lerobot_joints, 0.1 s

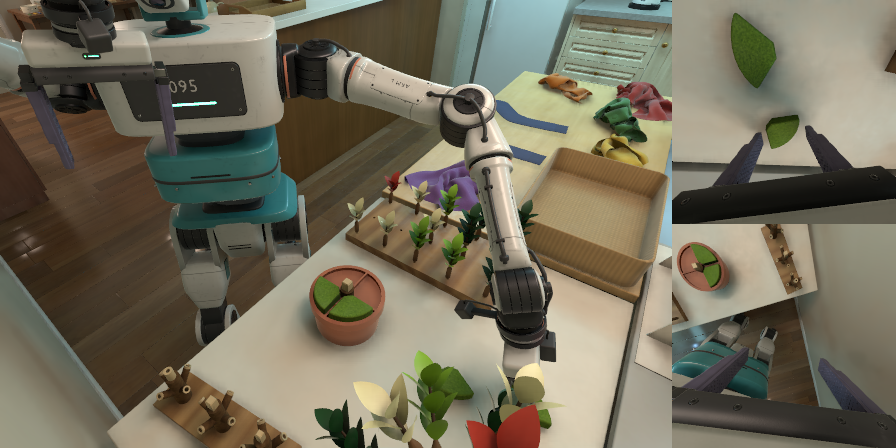R joints 129 20 -88 106 -45 104 -112, 285 -75 428, -9 -17 -98, 36 -92 12, 128. L joints 84 54 -117 61 81 -53 -104, 550 562 40, 17 29 -94, -87 50 0, 78. Torso joints 375. Base. Camera 808 201 694, -76 7 -65, 11 99 -2
{"right_j1.pos": 129.1, "right_j2.pos": 20.2, "right_j3.pos": -88.2, "right_j4.pos": 105.8, "right_j5.pos": -45.5, "right_j6.pos": 104.0, "right_j7.pos": -112.4, "right_grip.pos": 100, "left_j1.pos": 83.7, "left_j2.pos": 54.4, "left_j3.pos": -117.5, "left_j4.pos": 60.7, "left_j5.pos": 81.4, "left_j6.pos": -52.8, "left_j7.pos": -103.9, "left_grip.pos": 61, "t1.pos": 375.0, "forward.pos": 0.0, "left.pos": 0.0, "turn_left.pos": 0.0}

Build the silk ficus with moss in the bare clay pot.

{"right_j1.pos": 129.1, "right_j2.pos": 20.2, "right_j3.pos": -88.2, "right_j4.pos": 105.8, "right_j5.pos": -45.5, "right_j6.pos": 104.0, "right_j7.pos": -112.4, "right_grip.pos": 100, "left_j1.pos": 81.8, "left_j2.pos": 53.2, "left_j3.pos": -117.0, "left_j4.pos": 57.9, "left_j5.pos": 82.4, "left_j6.pos": -51.6, "left_j7.pos": -105.2, "left_grip.pos": 61, "t1.pos": 375.1, "forward.pos": -0.1, "left.pos": 0.0, "turn_left.pos": 0.0}
